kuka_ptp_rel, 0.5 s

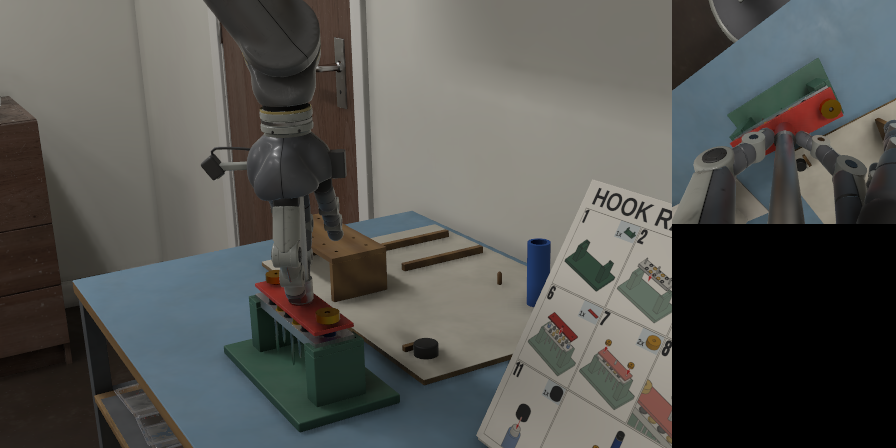R joints 33 26 9 119 -17 41 -81, 482 -198 137, 1 0 -100, 63 78 0, 26, tips 0 -25 176, 30 125 157, 0 25 178, -30 124 157. Torso joints 773. Base. Camera -24 -1138 540, 49 82 -31, 85 -53 -5

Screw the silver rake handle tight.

PTP_REL {A1 -11.82, A2 -0.11, A3 -13.42, A4 -0.12, A5 9.68, A6 0.20, A7 47.90}
GRIP(9.0)
SET_thumb({thumb_x 0.0, thumb_y 7.2, thumb_z -1.9})
SET_index({index_x 0.0, index_y -12.4, index_z 9.9})
SET_middle({middle_x 0.0, middle_y -10.0, middle_z -3.5})
SET_ring({ring_x 0.0, ring_y -12.4, ring_z 9.9})
